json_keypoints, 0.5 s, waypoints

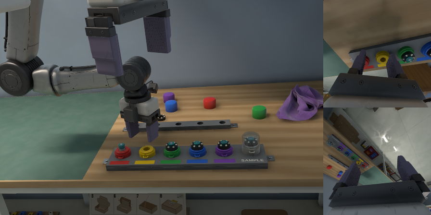R 447 49 383, 0 0 -100, 0 -100 0, 94. L 191 315 65, 0 0 -100, 100 6 0, 54. Base. Camera 752 -289 500, -57 71 -41, 80 58 -11
{"right": {"points": [446.7, 49.1, 502.7, 446.7, 106.1, 382.7, 446.6, -7.9, 382.7]}, "left": {"points": [191.1, 315.3, 185.4, 227.6, 317.4, 65.3, 154.0, 312.6, 65.5]}, "base": [0.0, 0.0, 0.000]}

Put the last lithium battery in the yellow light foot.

{"right": {"points": [446.6, 49.5, 502.4, 446.6, 106.5, 382.4, 446.5, -7.5, 382.4]}, "left": {"points": [80.0, 410.0, 188.6, 116.5, 412.1, 68.5, 42.8, 407.3, 68.7]}, "base": [0.0, -0.1, 0.000]}
